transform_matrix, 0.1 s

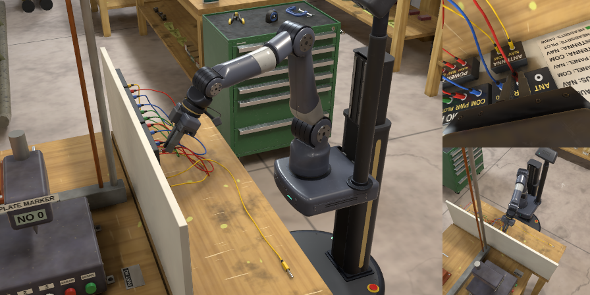R 601 136 207, 58 0 -82, 0 100 0, 11. Base. Camera 890 1478 1051, -27 -80 -53, -94 33 -3
matrix: -0.818 0.005 0.575 0.601 0.006 1.000 0.000 0.136 -0.575 0.003 -0.818 0.207; gripper: 0.011
base: 0.000 0.000 0.000

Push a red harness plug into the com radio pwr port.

matrix: -0.818 0.004 0.575 0.605 0.005 1.000 0.000 0.136 -0.575 0.003 -0.818 0.206; gripper: 0.000
